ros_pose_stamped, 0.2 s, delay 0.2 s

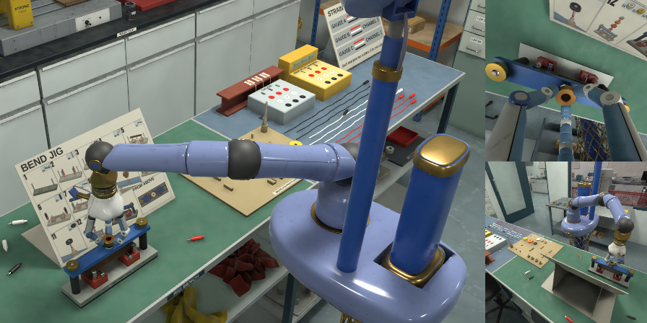R 444 482 132, 1 0 -100, -17 -98 0, 28, tips 0 -22 146, 19 11 146, -19 11 146. Base. Camera -542 1180 1218, 51 -63 -58, -75 -66 5
pose: {position: {x: 0.4437, y: 0.4824, z: 0.1316}, orientation: {x: -0.996, y: 0.088, z: -0.004, w: 0.002}}
gripper: {position: 0.0278}
thumb: {thumb_x: 0.0000, thumb_y: -0.0221, thumb_z: 0.1465}
index: {index_x: 0.0185, index_y: 0.0106, index_z: 0.1457}
middle: {middle_x: -0.0194, middle_y: 0.0108, middle_z: 0.1462}
base: {forward: 0.0000, left: 0.0000, turn_left: 0.000}

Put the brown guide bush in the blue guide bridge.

pose: {position: {x: 0.4441, y: 0.4819, z: 0.1195}, orientation: {x: -0.996, y: 0.088, z: -0.005, w: 0.002}}
gripper: {position: 0.0130}
thumb: {thumb_x: 0.0000, thumb_y: -0.0111, thumb_z: 0.1422}
index: {index_x: 0.0082, index_y: 0.0040, index_z: 0.1407}
middle: {middle_x: -0.0070, middle_y: 0.0024, middle_z: 0.1402}
